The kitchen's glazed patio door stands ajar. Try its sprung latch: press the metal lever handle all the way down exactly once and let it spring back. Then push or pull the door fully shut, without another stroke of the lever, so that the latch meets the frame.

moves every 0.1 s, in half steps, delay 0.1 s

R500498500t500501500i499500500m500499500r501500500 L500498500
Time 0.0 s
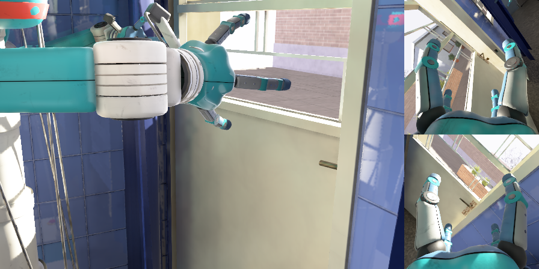C515 R510516395551507586585513449126t500427623i572500623m500572623r428500623e410509358 L468514527575508434434508425126t500573623i573500623m500427623r427500623e360524543

R508508512496502502500t500509500i491500500m500491500r509500500 L499498498
R523522531490504507500t500512500i488500500m500488500r512500500 L498498496
R538534549485508511500t500511500i489500500m500489500r511500500 L497498493
R546546563482510513500t500508499i490500499m500490499r510500499 L496498486
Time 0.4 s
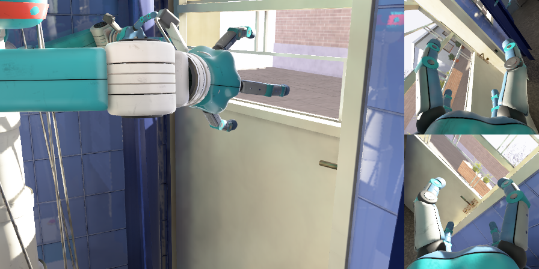C515 R513520399553513584583513446112t500437624i562500624m500562624r438500624e412509359 L468514527575508434434508425126t500573623i573500623m500427623r427500623e360524542

R549550570479510512500t500506500i489500500m500489500r511500500 L494496481
R552552571478510514500t500505500i489500500m500489500r511500500 L490496478
R552552571478510514500t500505500i488500500m500488500r512500500 L489498476
R551552569478510514500t500507500i490500500m500490500r510500500 L489498472
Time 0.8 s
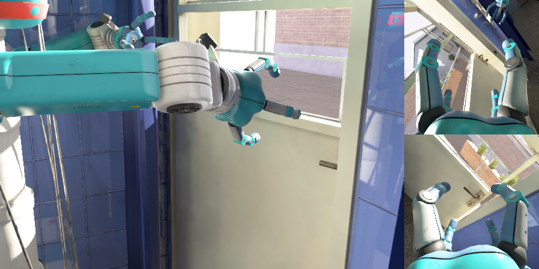C515 R524532414556531577578512438092t500445623i550500623m500550623r450500623e421510360 L466513522575508434434508425126t500573623i573500623m500427623r427500623e359524540

R552552571478512514500t500508500i496500500m500496500r504500500 L489498470
R552552571478512514500t500509500i496500500m500496500r504500500 L489498470
R552554571478510514500t500501500i499500500m500499500r501500500 L488498468
R552554571478510514500t500506499i483500497m500483497r517500497 L489498470
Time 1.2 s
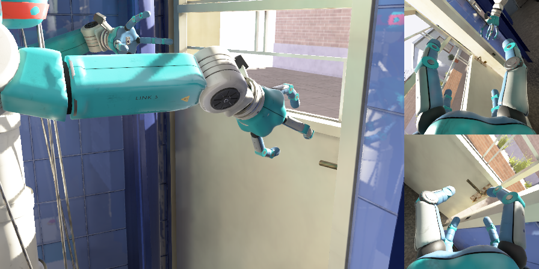C515 R536544430558548566571509430075t500455623i543500623m500543623r457500623e436512366 L464514516575508434434508425126t500573623i573500623m500427623r427500623e356524536

R550552572476510515500t500504500i499500500m500499500r501500500 L489498472
R550552572476512515500t500514498i484500496m500484496r516500496 L490496474
R546550567480510514500t500501500i506500501m500506501r494500501 L490496478
R540544559481508511500i506500501m500506501r494500501 L492498482
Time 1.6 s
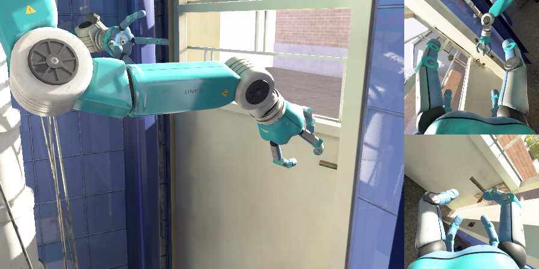C515 R548557445557564552565505424056t500463622i532500622m500532622r468500622e450516384 L462513510575508434434508425126t500573623i573500623m500427623r427500623e353524532

R532534547484508509500 L493498485
R525524537488506508500 L496498491
R515514524 L498498495
R506504508496502502500
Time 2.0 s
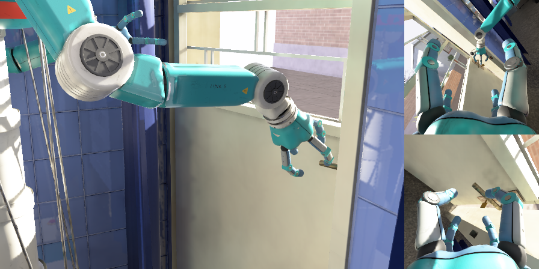C515 R555565455554573542561500421068t500459623i540500623m500540623r460500623e460514400 L461514507575508434434508425126t500573623i573500623m500427623r427500623e352524530

hold
hold
hold
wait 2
R499496498 L497496499
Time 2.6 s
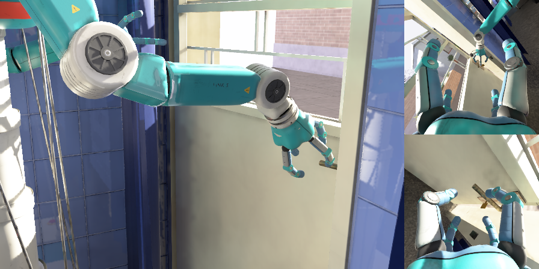C515 R555565455554573541560500420069t500459623i541500623m500541623r459500623e462513402 L461514507575508434434508425126t500573623i573500623m500427623r427500623e352524530

hold
R499496498
L500496500
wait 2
L498500501
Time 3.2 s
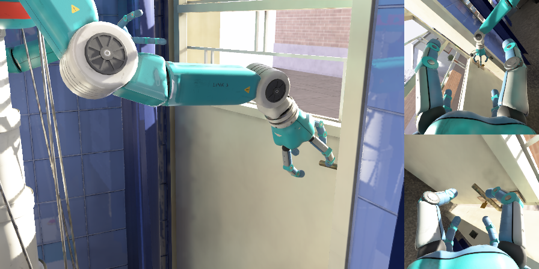C515 R555565455554573541560500420069t500459623i541500623m500541623r459500623e462513401 L461513507575508434434508425126t500573623i573500623m500427623r427500623e352524530

Re498508501 L497506499e498508510
R500496500e497514499 L499512498e496514520
R498496501e498518496 L500514500e498518521
Re499522494 L500516500e498520519
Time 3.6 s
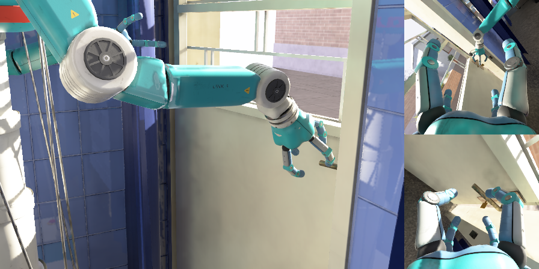C515 R555565455554573541560500420069t500459623i541500623m500541623r459500623e461515401 L461515507575508434434508425126t500573623i573500623m500427623r427500623e351526532

Re499526494 L498522501e498524519
Re500528496 L497526499e498528519
R500496500e502532495 L499530498e498532519
Re503534492 L500532500e499534518
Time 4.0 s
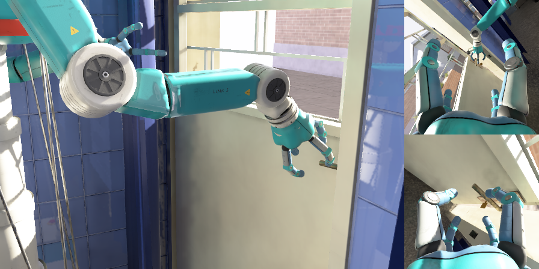C515 R555565455554573541560500420069t500459623i541500623m500541623r459500623e461520400 L461521507575508434434508425126t500573623i573500623m500427623r427500623e351531536

Re503536492 L500534500e499538518
Re504538494 L497538499e498538516
Re505538496 L497540499e498538516
Re506536495 L498540501e498538516
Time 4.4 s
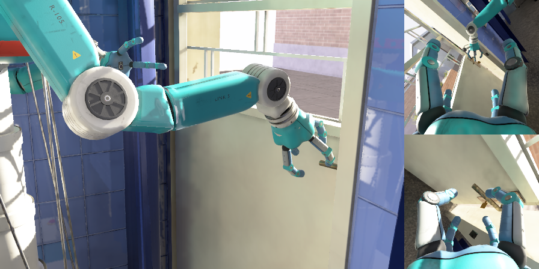C515 R555565455554573541560500420069t500459623i541500623m500541623r459500623e462528399 L461530507575508434434508425126t500573623i573500623m500427623r427500623e351539540

R502496499e506536495 L500542500e498538516
Re509536496 L500542500e500538515
Re509536496 L500542500e500538515
Re509536496 L500540500e500538515
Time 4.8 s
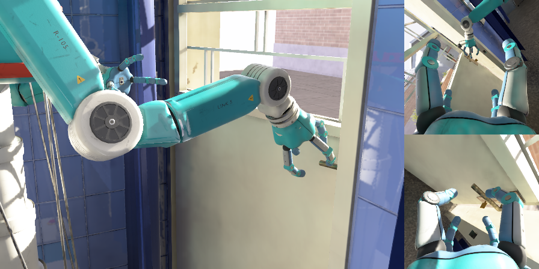C515 R555565455554573541560500420069t500459623i541500623m500541623r459500623e464536398 L461540507575508434434508426126t500573623i573500623m500427623r427500623e350547544

Re509536496 L497540499e500538515
Re512536497 L497538499e499540513
Re512536497 L500534500e501540513
Re512534497 L498532501e502540514
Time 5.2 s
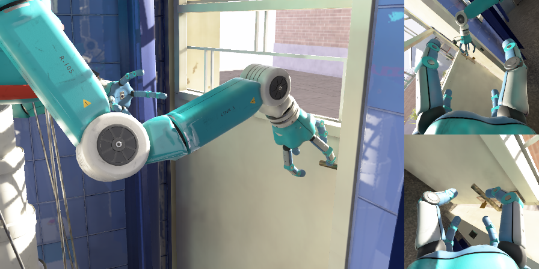C515 R555564455554573541560500420069t500459623i541500623m500541623r459500623e466544397 L461548507575508434434508425126t500573623i573500623m500427623r427500623e350556547

L498498501
hold
hold
hold
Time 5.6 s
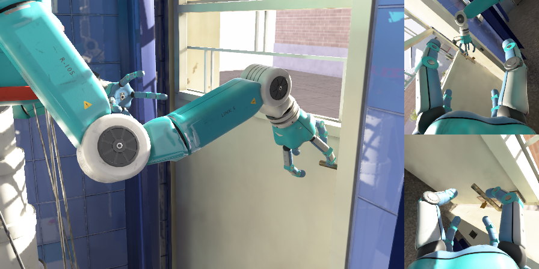C515 R555564455554573541560500420069t500459623i541500623m500541623r459500623e466544397 L461548507575508434434508425126t500573623i573500623m500427623r427500623e350556547

hold
L498498501
L508484499495498498500
L524458494485492491500e520510467
L535436491479490488500e529512447
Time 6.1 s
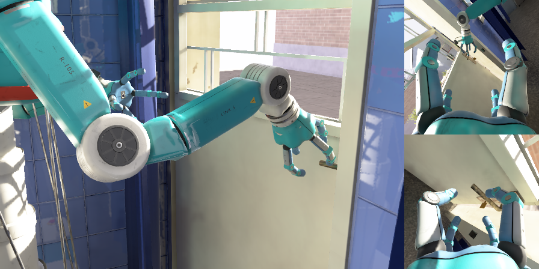C515 R555564455554573541560500420069t500459623i541500623m500541623r459500623e466544397 L463546507576505435435507424126t500573623i573500623m500427623r427500623e351556546

L532438492482490489500e529508452
L519460498488494492500e517504470
hold
hold
